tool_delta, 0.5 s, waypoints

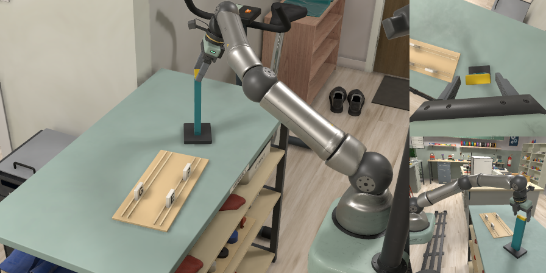R -10 941 1869, -40 92 -3, -5 1 100, 78. Base. Camera 1192, 1 54 84, 100 -1 0

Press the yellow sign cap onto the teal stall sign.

R506500487500500500500 B500500500
